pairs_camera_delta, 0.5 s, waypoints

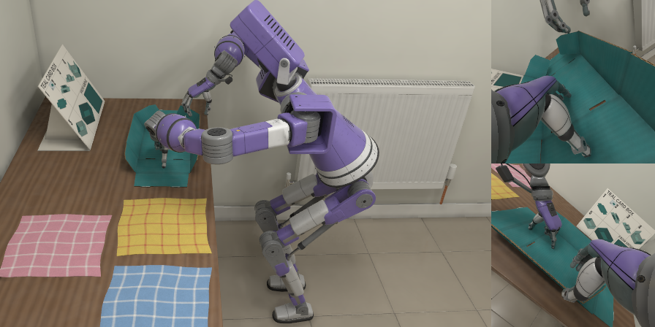R -185 -200 2026, -6 84 54, -97 7 -22, 48, tips 15 16 125, 21 78 125, 4 79 125, -13 81 122. L -303 -28 1945, -7 83 55, 9 55 -83, 73, tips 15 15 122, 15 -104 124, 6 -43 74, -10 -40 66. Base. Camera 1051, 6 -84 -54

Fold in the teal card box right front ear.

R: position x=-6 y=+56 z=+3 rotation rx=-1.0 ry=+8.4 rz=+5.1 grip=+3 thumb thumb_x=+0 thumb_y=-2 thumb_z=+0 index index_x=+0 index_y=+2 index_z=+0 middle middle_x=+0 middle_y=+1 middle_z=+0 ring ring_x=+0 ring_y=+0 ring_z=+0 | L: position x=+0 y=+13 z=+5 rotation rx=-1.0 ry=+0.4 rz=-0.3 grip=-16 thumb thumb_x=-1 thumb_y=-7 thumb_z=+2 index index_x=+1 index_y=+12 index_z=+3 middle middle_x=+0 middle_y=+0 middle_z=+0 ring ring_x=+0 ring_y=-1 ring_z=-1 | base forward=+0 left=+0 turn_left=+0.0
